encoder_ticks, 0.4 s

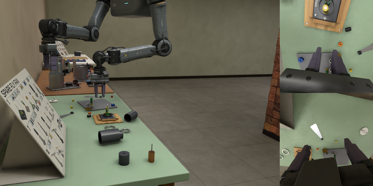R joints 29 -15 -24 68 0 -100 28, 541 22 259, 0 0 -100, 0 -100 0, 94. L joints -15 6 -18 101 -12 -86 -79, 314 142 106, -1 0 -100, 94 -34 0, 29. Torso joints 625. Base. Camera 959 1319 438, -60 -76 -23, -79 61 3
2378,1882,1770,2817,2050,913,2367,94,1880,2112,1846,3201,1913,1072,1144,29,625,0,0,2048

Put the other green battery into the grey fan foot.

2378,1882,1770,2817,2050,913,2367,94,1958,2116,1643,3118,1981,1089,1275,29,625,0,0,2048
